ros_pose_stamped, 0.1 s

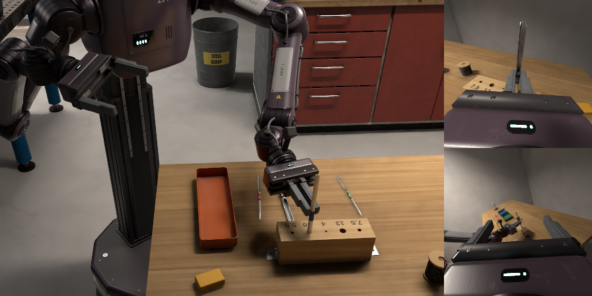R 459 -248 358, 87 49 -7, 46 -85 -26, 110. L 753 -11 130, 94 -31 -14, -31 -95 0, 9. Camera 1222 -595 761, -66 50 -55, 61 79 0
right_pose: {position: {x: 0.4588, y: -0.2485, z: 0.3576}, orientation: {x: -0.726, y: -0.092, z: -0.631, w: 0.256}}
right_gripper: {position: 0.1100}
left_pose: {position: {x: 0.7530, y: -0.0112, z: 0.1305}, orientation: {x: 0.745, y: -0.118, z: 0.648, w: 0.104}}
left_gripper: {position: 0.0093}

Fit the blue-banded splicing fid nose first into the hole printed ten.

right_pose: {position: {x: 0.4589, y: -0.2483, z: 0.3576}, orientation: {x: -0.726, y: -0.092, z: -0.632, w: 0.255}}
left_pose: {position: {x: 0.7527, y: -0.0111, z: 0.1184}, orientation: {x: 0.745, y: -0.118, z: 0.648, w: 0.105}}
left_gripper: {position: 0.0000}
